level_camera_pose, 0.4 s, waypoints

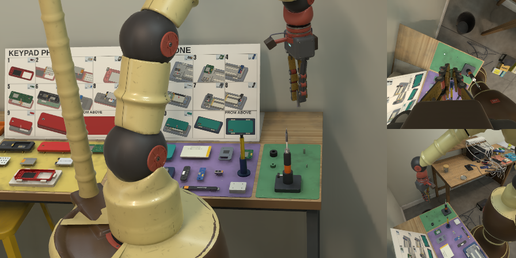R 217 805 1584, 1 100 0, 26 -1 -96, 7. Camera 1021, -5 49 87, 100 10 0
R554701646501600500526499404007

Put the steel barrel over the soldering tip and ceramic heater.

R544696622502600492526491404000
